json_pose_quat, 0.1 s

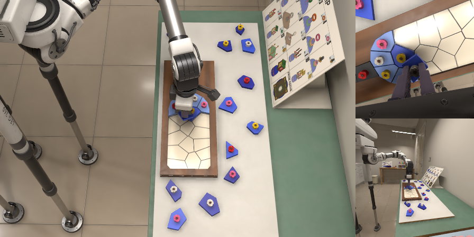R 618 -23 81, 0 1 -100, -2 -100 -1, 16. Base. Camera 680 -727 1246, -6 50 -86, 99 11 0
{"arm": {"position": [0.618, -0.023, 0.081], "rotation": [0.004, -1.000, 0.008, 0.000], "gripper": 0.016}, "base": [0.000, 0.000, 0.000]}

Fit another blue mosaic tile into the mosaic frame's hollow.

{"arm": {"position": [0.604, -0.022, 0.074], "rotation": [0.004, -0.994, -0.105, 0.000], "gripper": 0.000}}
